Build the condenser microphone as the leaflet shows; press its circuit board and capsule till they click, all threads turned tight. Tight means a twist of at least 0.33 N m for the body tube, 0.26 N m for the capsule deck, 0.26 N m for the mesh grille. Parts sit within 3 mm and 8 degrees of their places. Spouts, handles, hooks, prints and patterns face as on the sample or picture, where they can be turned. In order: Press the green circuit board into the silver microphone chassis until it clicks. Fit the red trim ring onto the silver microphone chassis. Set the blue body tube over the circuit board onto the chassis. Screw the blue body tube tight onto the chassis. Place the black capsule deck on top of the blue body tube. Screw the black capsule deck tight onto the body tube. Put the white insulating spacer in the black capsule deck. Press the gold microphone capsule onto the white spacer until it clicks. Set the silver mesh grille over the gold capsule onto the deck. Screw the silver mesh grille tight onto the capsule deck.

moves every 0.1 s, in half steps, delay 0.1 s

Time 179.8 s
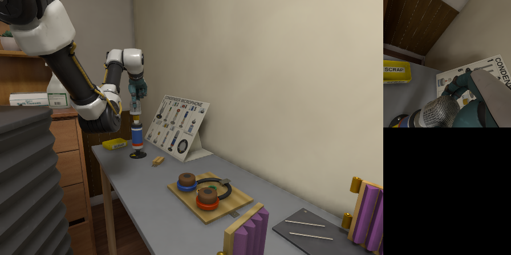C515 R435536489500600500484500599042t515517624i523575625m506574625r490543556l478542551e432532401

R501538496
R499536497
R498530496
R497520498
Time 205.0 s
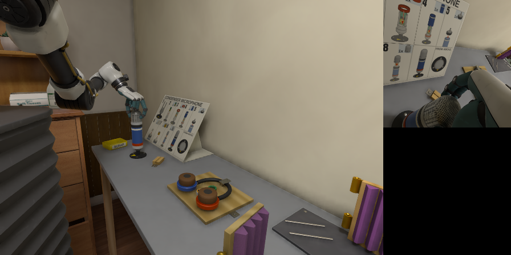C515 R435549488500600500598500482042t515518624i524575625m506574626r490542556l478542551e409517414

R498496499500476500500t500498500i500502500m500502500
R498496499500456500500t500496500i500504500m500504500
R499498497500432500500t500496500i500505500m500507500r500499502l500499501
R498498496500414500500i500504500r500497503l501498505
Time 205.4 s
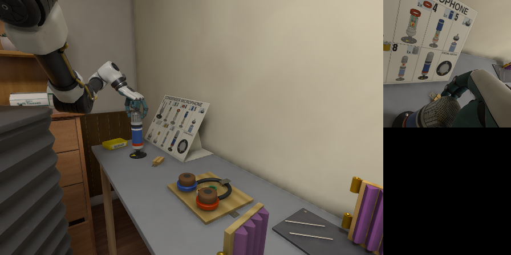C515 R436549489500600500600500493046t515515625i524576626m506576626r490542556l478542551e408521411

R498498496500400500500t500499500m500503500r500499506l500499503
R498496496500392500500r500499504l501498505
R499496497500390500500t500501500m500499500r500499503l500499504
R498496499500388500500r500500502
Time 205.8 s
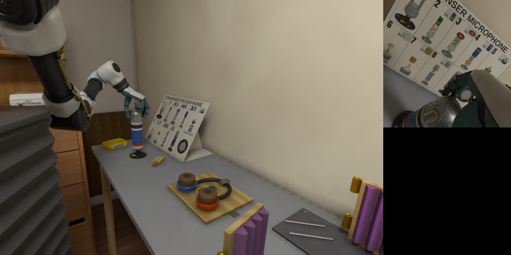C515 R435549489500600500585500553054t515512625i524581626m506582626r490540561l478540555e411532400

R498498499500390500500r500500502l500500502
R497498498500390500500r500500502
R498498496500398500500r500500502l501500501
R498496496500410500500
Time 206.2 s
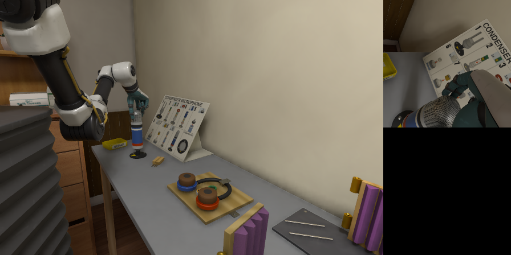C515 R436549489500600500523500597053t515513625i524581626m506581626r490540564l478539559e425537395

R498496496499430502500r500501501
R498496499499448502500r500501501
R498498499499472502500
hold
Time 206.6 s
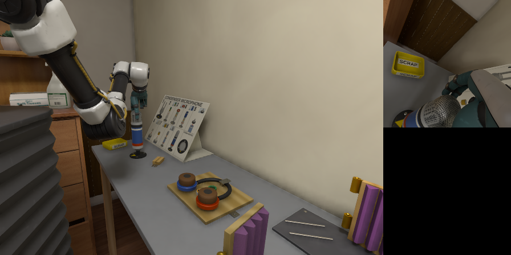C515 R436549489501600500462500593053t515513625i524581626m506581626r490540565l479539559e438535396

hold
hold
R499496497500504500500t500505500i500495500m500494500
R499496497500510500500
